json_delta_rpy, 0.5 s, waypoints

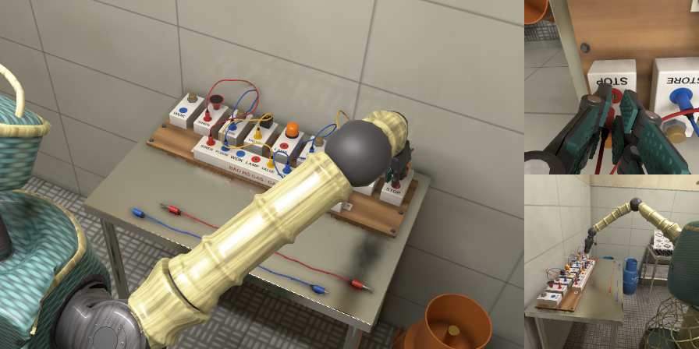R 922 -469 962, 31 -13 -94, 32 95 -2, 13. Base. Camera -319 -665 2198, 62 30 -72, 47 -88 4

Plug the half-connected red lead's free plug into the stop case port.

{"arm": {"position": {"x": -0.1, "y": 0.0, "z": -7.3}, "rotation": {"roll": 0.1, "pitch": -0.1, "yaw": 0.0}, "grip": 0.00}}
